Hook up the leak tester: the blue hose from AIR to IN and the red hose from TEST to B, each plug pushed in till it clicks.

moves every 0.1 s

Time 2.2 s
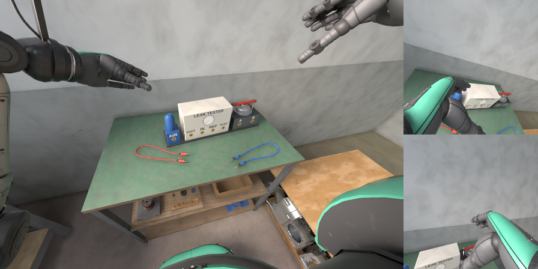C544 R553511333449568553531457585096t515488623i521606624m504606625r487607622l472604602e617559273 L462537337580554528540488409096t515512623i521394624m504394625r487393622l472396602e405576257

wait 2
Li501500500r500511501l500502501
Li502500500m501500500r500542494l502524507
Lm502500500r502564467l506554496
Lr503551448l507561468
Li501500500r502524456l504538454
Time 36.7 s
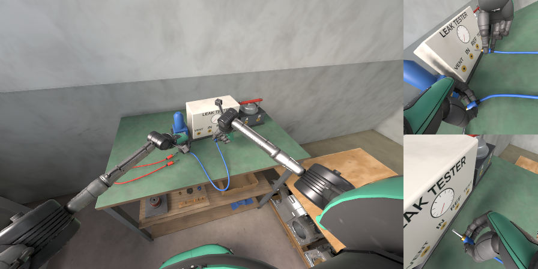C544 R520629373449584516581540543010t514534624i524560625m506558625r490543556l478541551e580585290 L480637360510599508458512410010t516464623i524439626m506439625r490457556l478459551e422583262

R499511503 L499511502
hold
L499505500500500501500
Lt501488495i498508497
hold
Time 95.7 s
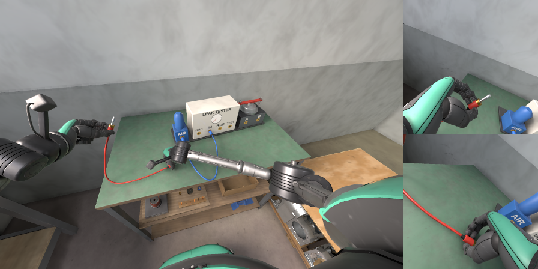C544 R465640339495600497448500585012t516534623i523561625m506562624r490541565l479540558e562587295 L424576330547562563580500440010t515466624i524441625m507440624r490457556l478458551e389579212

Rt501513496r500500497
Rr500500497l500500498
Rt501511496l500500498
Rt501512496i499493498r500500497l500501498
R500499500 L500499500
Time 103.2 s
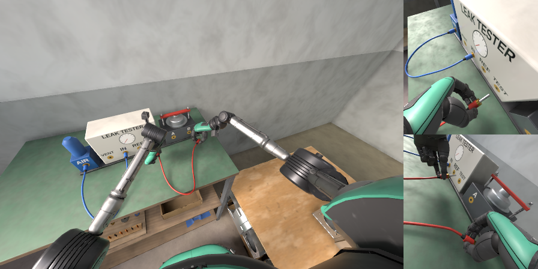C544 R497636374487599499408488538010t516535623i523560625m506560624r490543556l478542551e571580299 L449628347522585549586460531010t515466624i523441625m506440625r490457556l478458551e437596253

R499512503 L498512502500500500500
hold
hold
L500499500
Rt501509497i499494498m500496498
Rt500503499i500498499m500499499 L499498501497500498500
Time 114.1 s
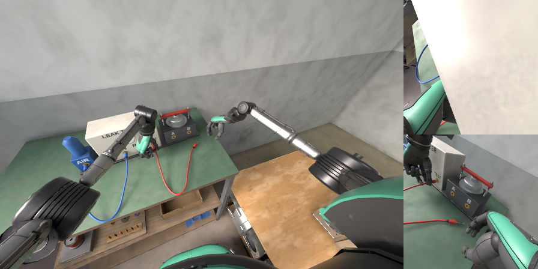C544 R516622372482597481427500569027t515526624i524568626m506568625r490540566l478539560e588574296 L444629353537591518580458543012t520464625i520447625m504427625r490460566l478461559e431575272

hold
L500500503
L500500502
L500500501
L499499500
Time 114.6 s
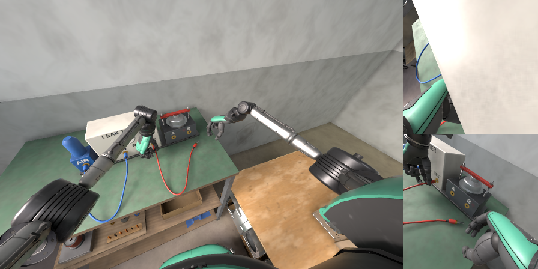C544 R516622372482597481427500569027t515526624i524568626m506568625r490540566l478539560e588574295 L444629353537591519580458543012t521464625i520447625m504427625r490460566l478461559e430576271

hold
L500498501503499501500t507483494i501501498
L500496502505498502500t508483494i502498499
L499496504505498502500t509484494i502498499
L496496507t509487494i500506496
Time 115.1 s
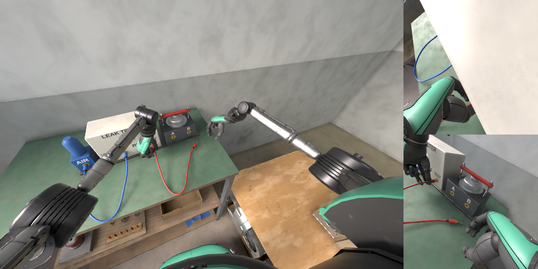C544 R516622372482597481427500569027t515526624i524568626m506568625r490540566l478539560e588574296 L445628353535590524580458542009t522458624i523441625m504427625r490460566l478461559e429578270

L494497510501499500500t510489495i498513494
L493496512t511490495
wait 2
Lt508490495
Lt509490495
Lt511490495
L492497510t513490495
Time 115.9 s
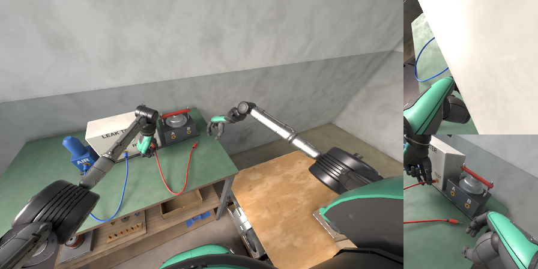C544 R516622373482597481427500569027t515526624i524568626m506568625r490540566l478539560e587574296 L445628354536590523580457543009t520458623i521442624m504427625r490460566l478461559e430577272

L492498511t515490495
L492498512t516490495
L492498513
L491499513
L491499510
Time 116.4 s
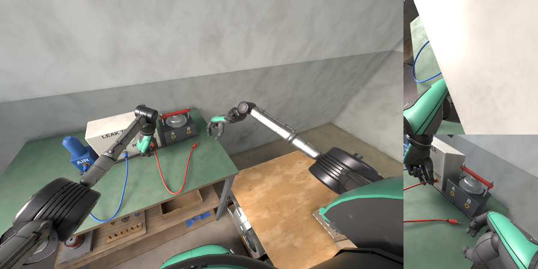C544 R516622373482597481427500569027t515526624i524568626m506568625r490540566l478539560e588574296 L444629356536590523580457542009t522459623i521443624m504427625r490460566l478461559e431576272

L492497507t507489495
hold
L493496507
L494495507
L495495507t510488495
L495496507t511489495
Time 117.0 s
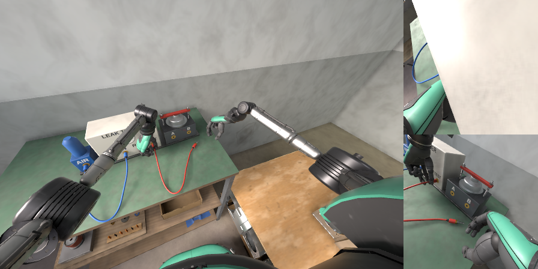C544 R516622372482597481427500569027t515526624i524568626m506568625r490540566l478539560e588574296 L444629356536590523580457542009t521460623i521444624m504427625r490460566l478461559e431576272

hold
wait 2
L497497502
L500498498
L501499497
L501499497t505489495
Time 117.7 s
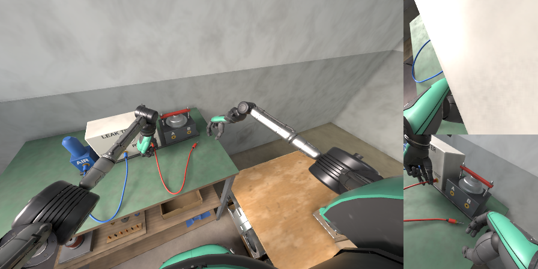C544 R516622372482597481427500569027t515526624i524568626m506568625r490540566l478539560e588574295 L445629354536590524580457542008t524459623i522444624m504427625r490460566l478461559e431577270

Lt503489495i499511495
L499498499t501489496
Lt500489496
Li499511495
R500498499500501500500 Lt491509501i502490502m502507500
R501494498499505501500 L499497498t487520501i503484502m502505500
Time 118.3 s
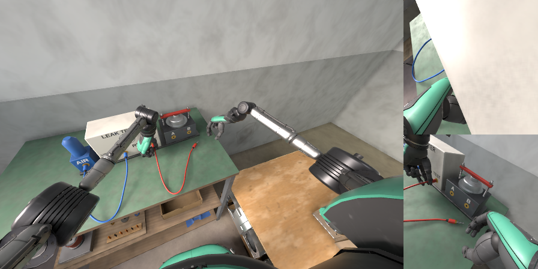C544 R516622372482596481428500570027t515526624i524568626m506568625r490540566l478539560e588574295 L445629354535590524580457542010t521461623i523441624m505431625r490460566l478461559e430578270

R503489496498509503500 Lt486522501i503483502
R505483495497514504500 L500498498t495512501i501493501
R505480495496517505500 L500498499t501501500i499501500
R505480494496518505500 L499496498t504496500e494498500
R506479494496518506500 L498494497e491497499
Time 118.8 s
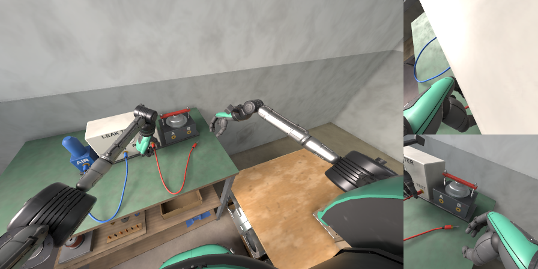C544 R518613370469593482450500587027t515526624i524568626m506568625r490540566l478539560e595573291 L444627353535590525580457542028t514475624i524431626m506432625r490460566l478461559e429577270

R506479494497518506500 L498490494501500501500e487498497
R505479493497519506500 L498487491503499501500e482499494
R505479493498519506500 L498481484506498503500e476503488
R505479493498518507500 L496475479508497505500e474507482
R505480493498518507500 L490471478509501508500e473505482
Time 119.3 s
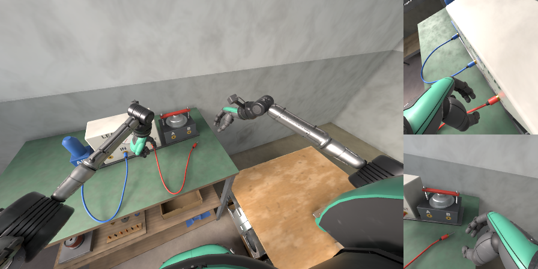C544 R521601367454588492482500598027t515526624i524568626m506568625r490540566l478539560e604569285 L442618346529589534581458540027t515474624i523432626m506432625r490460566l478461559e419578264

R505479493499518507500 L484468481509506511500
R505479493500519507500 L480467484509510512500
R504480493500519507500 L478469486508512511500
R504480493500518506500 L478470487508512511500
R504480493500518506500 L479471488508512511500
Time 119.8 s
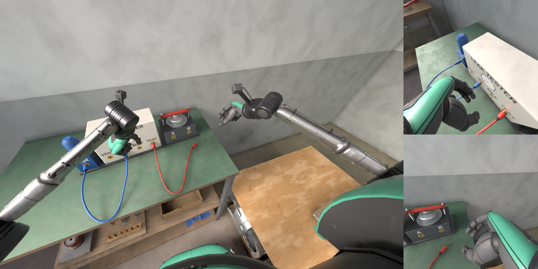C544 R523590364444582510516499599027t515526624i524568626m506568625r490540566l478539560e609567280 L431601338518588544594472518027t515474624i523432626m506432625r490460566l478461559e404576255

R505480492501518507500 L479472488509513510500
R505479493502519507500 L479472488510513509500e470485474
R504479492502519506500 L478472488511513508500
R503480492502518506500 L478472488511513507500
R503481493502517506500 L479474488511513506500
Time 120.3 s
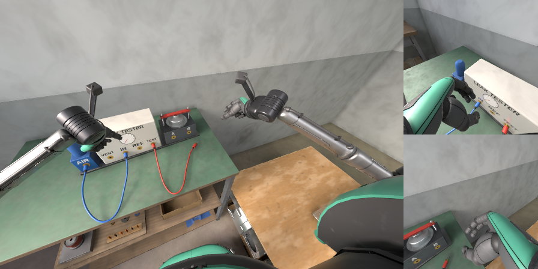C544 R525579361442575532548500588027t515526624i524568626m506568625r490540566l478539560e609568278 L420587333516581556599486491027t515474624i523432626m506432625r490460566l478461559e389569241

R503482494503517505500 L480474488511513506500
R503485495503514504500 L480475488511512506500
R502490496502509503500 L481476489511512505500
R501495498501504501500 L486481492509510503500
R500498499500502500500 L491487494506507502500
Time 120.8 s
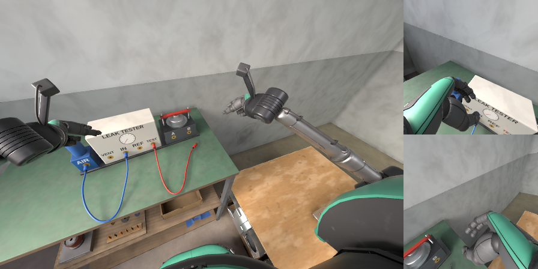C544 R526573360445570545563500578027t515526624i524568626m506568625r490540566l478539560e606572280 L411575328522572566595499469027t515474624i523432626m506432625r490460566l478461559e379558220

L495493497503504501500
hold
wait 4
R500500500
hold
L501499500
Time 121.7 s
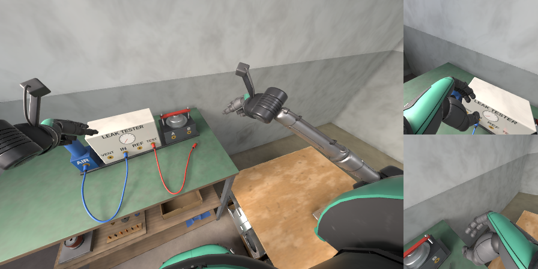C544 R526573360445571545563500577027t515526624i524568626m506568625r490540566l478539560e606572280 L410574327523571567594500467027t515474624i523432626m506432625r490460566l478461559e377555216

hold
hold
hold
R500498500 L500498500e501503500
R500492499e494504497 L500492500e504505499
R500483499e487506494 L500484499e507502499
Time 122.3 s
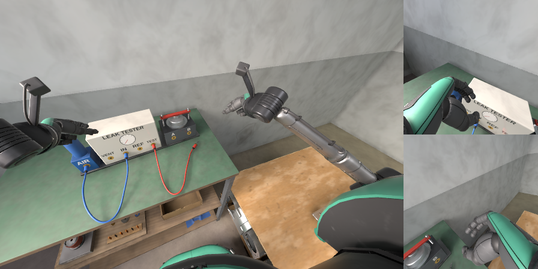C544 R526573360445571545563500577027t515526624i524568626m506568625r490540566l478539560e605575280 L411573328524571567594500467027t515474624i523432626m506432625r490460566l478461559e378558217

R500476499e482503493 L500476499501500500500e508497499
R500473500e481500494 L500472499e509496501
R500473500e481497495 L499473500e510496502
R500476500e484493495 L499476501e510495502
R500479501500500500500e487491494 L500480501e509493501
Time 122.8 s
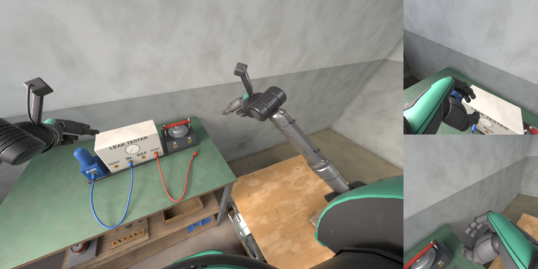C543 R525572363445571545563500577027t515526624i524568626m506568625r490540566l478539560e594585281 L410572330524570567594500467027t515474624i523432626m506432625r490460566l478461559e382568220

R500480501e487491494 L500481500e509493501
R500480500e486491494 L500480500e510494501
R500480500e485492493 L500480500e512496502
R500481500e482493492 L500481500e514498502
R500485500e480495490 L500485500e517501501
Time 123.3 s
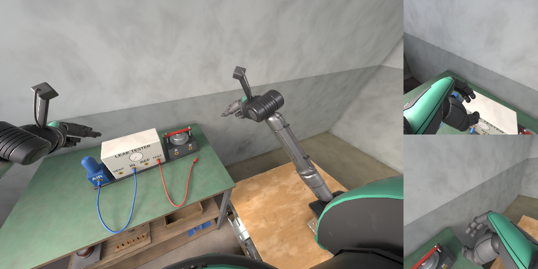C542 R525573365445571545563500578027t515526624i524568626m506568625r490540566l478539560e586594279 L409573332524570567594500467027t515474624i523432626m506432625r490460566l478461559e387578223

R500491500e479500489 L500492500e519508501
Re484504493 Le515511502
R500501500
hold
hold
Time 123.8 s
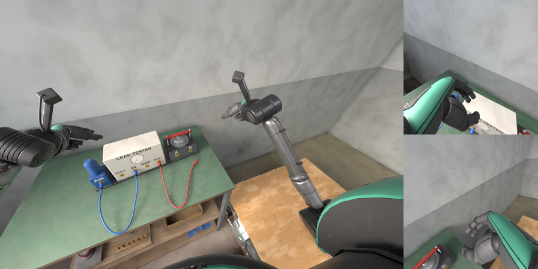C542 R525576365445571545563500578027t515526624i524568626m506568625r490540566l478539560e579597276 L409575332524570567594500467027t515474624i523432626m506432625r490460566l478461559e392584223

hold
B500503502
B502512509
B506525518
B509538527
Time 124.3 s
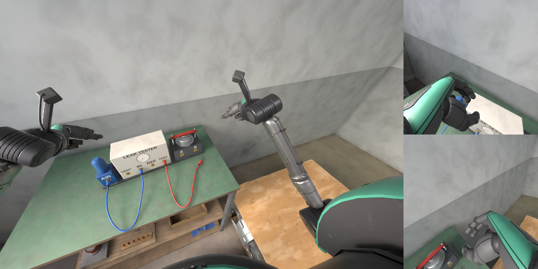C541 R524575365444570545563501578027t515526624i524568626m506568625r490540566l478539560e579597276 L408574332523570567594501467027t515474624i523432626m506432625r490460566l478461559e391584224

B511549535
L491502500499500499500 B513556540
B513559542
L500499499 B513558542
B512554540
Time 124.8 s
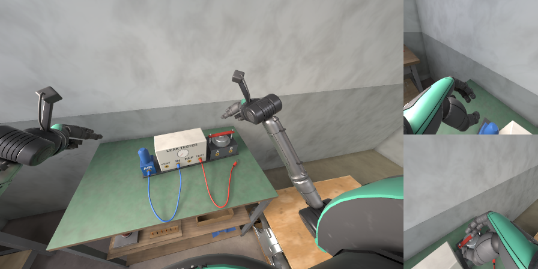C542 R525575365445571545563500578027t515526624i524568626m506568625r490540566l478539560e584597275 L409575332524571566594499467027t515474624i523432626m506432625r490460566l478461559e396584225

B510547535
B508538527
B506526519
B503512509
hold
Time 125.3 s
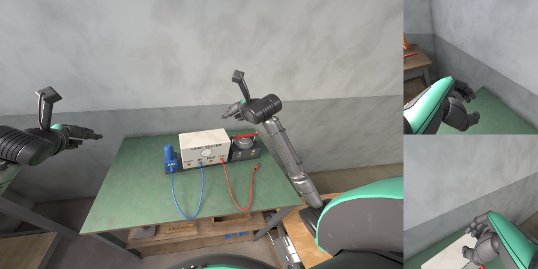C541 R525575365446571545563500578027t515526624i524568626m506568625r490540566l478539560e582597277 L409576332524571567594499467027t515474624i523432626m506432625r490460566l478461559e395584224

hold
hold
hold
hold
hold
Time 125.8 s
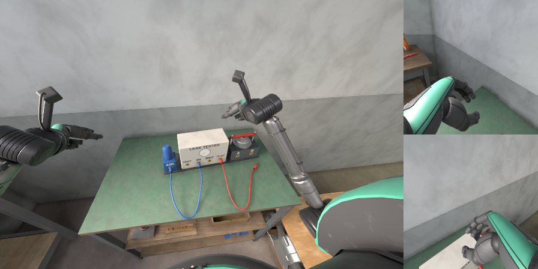C542 R525575365445571545563500578027t515526624i524568626m506568625r490540566l478539560e580597276 L409575332524571567594500467027t515474624i523432626m506432625r490460566l478461559e393584224

hold
hold
hold
hold
R505504505498504499500 L509508501499504500500
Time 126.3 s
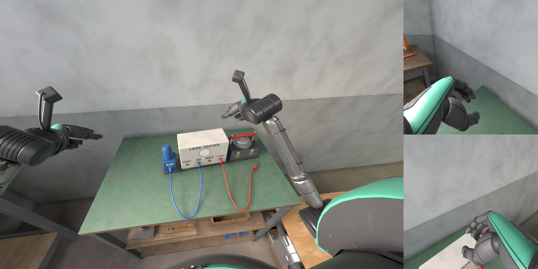C542 R525575365445571545563500577027t515526624i524568626m506568625r490540566l478539560e579597277 L409575332524571566594500467027t515474624i523432626m506432625r490460566l478461559e392584224

R511508510497509498500 L521516502498508501500
R518513515495513498500 L532524504498512501500
R523515518494516498500 L539528505497515502500
R525516519493517498500 L542530505497516502500
R524517519493517498500 L542530505497516502500e507506502
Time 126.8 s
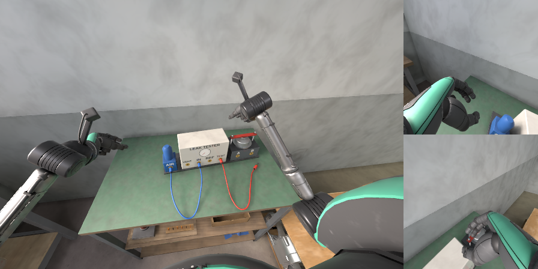C542 R536583374461578549581504558027t515526624i524568626m506568625r490540566l478539560e576596280 L428589334537575555583500445027t515474624i523432626m506432625r490460566l478461559e396588223

R523519517493518499500 L541531504497516502500e507506503
R522520514494518500500 L541531504498516502500e508507505
R522522511494518500500 L542531505498516501500e510508507
R522523508495518501500 L542530505498516501500
R521524506495518502500 L542530505499516502500
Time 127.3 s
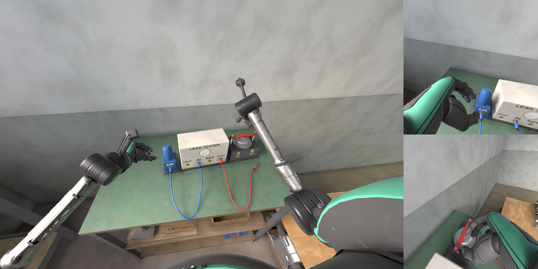C542 R549595380477583551595509528027t515526624i524568626m506568625r490540566l478539560e572596284 L451606337548578540564500423027t515474624i523432626m506432625r490460566l478461559e401592227

R520526505496518502500 L542531504499516502500
R520527503496518502500e494501502 L542530504499515502500
R520528501496518502500e495501501 L542530505499515502500
R519528499496518503500e493501501 L543531505498516503500
R518529498496518503500e492502500 L543530505498516504500
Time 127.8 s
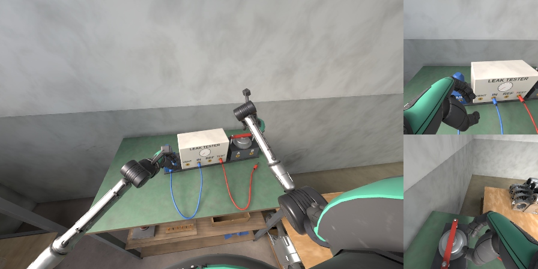C542 R560610381490586550599515495027t515526624i524568626m506568625r490540566l478539560e568596285 L474623339553582522539500408027t515474624i523432626m506432625r490460566l478461559e409596234

R518530496496518503500e492502501 L543530505498516505500
R517531494495518504500e491501501 L543530505498516507500
R516531492494517505500e492501501 L542529505498515508500
R515532490493516505500 L542528505499515510500
R514533486492516506500 L541528504499514511500
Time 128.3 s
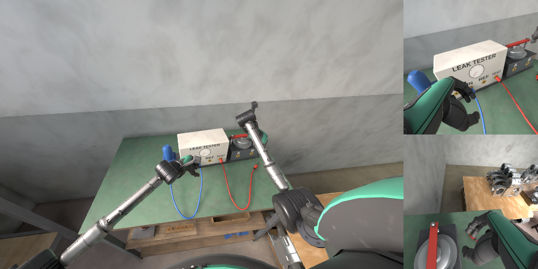C542 R569627376498591542591519463027t515526624i524568626m506568625r490540566l478539560e564597285 L497639341545589505511500401027t515474624i523432626m506432625r490460566l478461559e421596247

R514533484491515507500 L539526504499513512500
R513534482491514508500 L537524504500513512500
R512534481491514508500 L534522503501512511500
R511533482492512508500 L526517502501509508500e524493516
R509532485493510508500 L518512501501506506500e517494512
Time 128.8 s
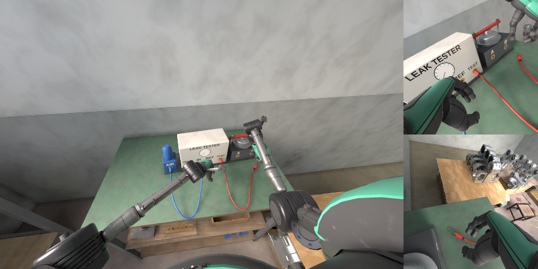C542 R575646366493596529576524439027t515526624i524568626m506568625r490540566l478539560e561598284 L513651343527596497491500400027t515474624i523432626m506432625r490460566l478461559e436594258

R505529490496507505500 L509505501
R502525496 L503502500500501501500
R500514499
R500505500500500500500
hold
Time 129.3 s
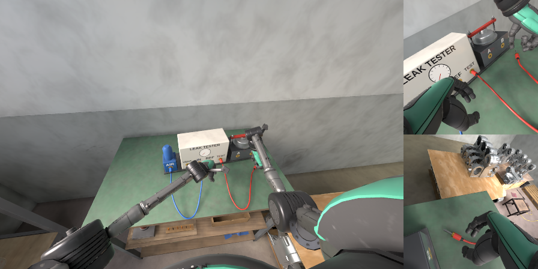C542 R576654365492596527572524435027t515526624i524568626m506568625r490540566l478539560e561598284 L514652343526597497489500401027t515474624i523432626m506432625r490460566l478461559e439593260

R500499500
hold
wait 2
R499499501
hold
hold
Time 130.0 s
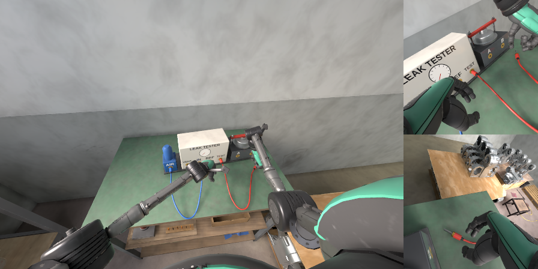C542 R576654365492596527572524435027t515526624i524568626m506568625r490540566l478539560e560598285 L514652343526597497489500401027t515474624i523432626m506432625r490460566l478461559e438593260

hold
R504509503
R508517507
R509520508
R507519507
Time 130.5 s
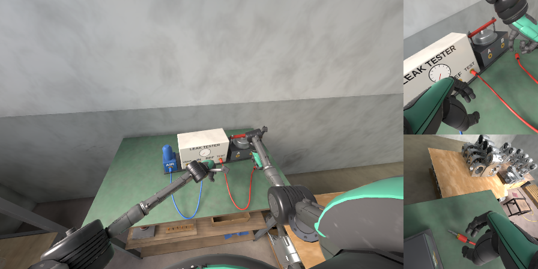C542 R578661367492596526572524435027t515526624i524568626m506568625r490540566l478539560e560596287 L514652343526597497489500401027t515474624i523432626m506432625r490460566l478461559e438593260

R504517504
R502514502
R500513500
R500512500
R500507500
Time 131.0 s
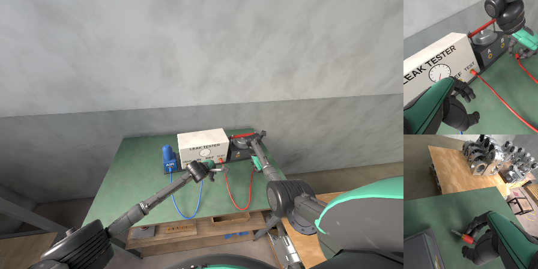C542 R579668368492596527572524435026t515526624i524567626m506566624r490540566l478539560e560593291 L514652343526597497489500401027t515474624i523432626m506432625r490460566l478461559e438593260

R500503500
Ri500500499
Rm500502501
Rt500502500i500496500m500500501
R499501500t500508500i500492500m500494501
Rt500502500i500501500m500501501
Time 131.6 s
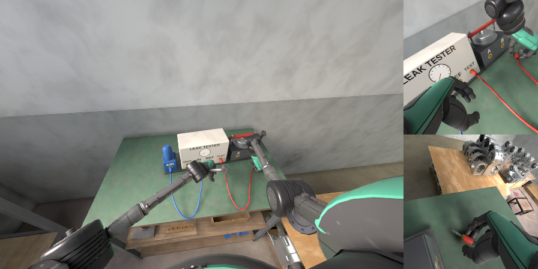C541 R579668368492596527572524435017t515530624i524562625m506563625r490540566l478539560e560593291 L514652343526597497489500401027t515474624i523432626m506432625r490460566l478461559e438593260

Rt500508498i499498499m500498499r500500499l501500499
Rt501513496i499495498m500495498r500500497l501500497
Rt501517495i499491498m500492498
Rr500500497l501500497
Rr500500497l501500498
